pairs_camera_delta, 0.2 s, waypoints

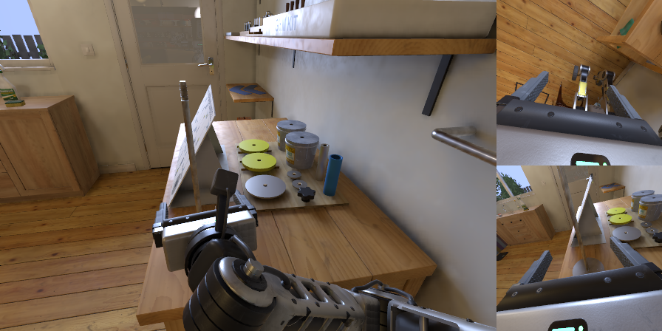R -77 64 394, -29 -27 92, 95 -15 26, 110. L -305 139 178, 0 88 48, 92 -19 35, 110. Base. Camera 435, 0 -88 -48

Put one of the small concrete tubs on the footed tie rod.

R: position x=+0 y=+7 z=+4 rotation rx=+0.0 ry=+0.0 rz=+0.0 | L: position x=+0 y=+6 z=+3
